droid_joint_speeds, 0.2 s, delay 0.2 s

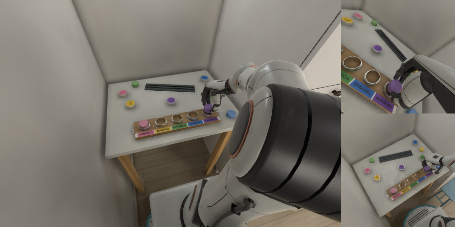R joints 37 -7 126 27 44 -77, 486 -199 79, -1 0 -100, 100 4 -1, 39, tips 22 36 176, 34 97 178, 8 96 177, -15 60 80, -32 59 73. Torso joints 417. Camera 17 136 622, 65 -17 -74, -25 -97 0

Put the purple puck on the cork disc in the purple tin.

[0.01, 0.03, 0.04, 0.08, -0.06, -0.08, 0.82, 0.000, 0.000, 0.000, 0.000, 0.000, 0.000, 0.000, 0.000, 0.000, 0.000, 0.000, 0.000, 0.000, 0.000, 0.000, 0.000]
